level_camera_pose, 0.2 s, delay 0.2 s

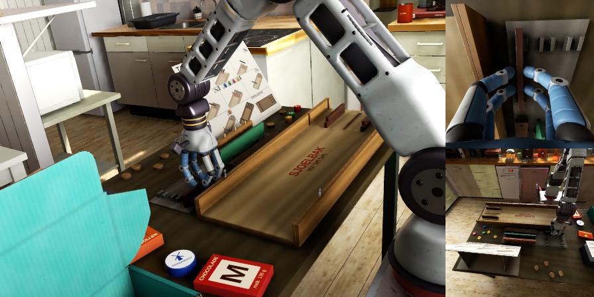R -110 501 983, 0 100 -1, -82 0 57, 13, tips 19 -15 147, 18 14 147, -18 15 147, -18 -15 146. Base. Camera 543, -5 39 92, 99 12 0
R473625496500600499418500557013t500500500i500500500m500500500r500500500 B500500500

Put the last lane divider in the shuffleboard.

R473625496500600499418500557000t500506500i500493499m500492499r500507499
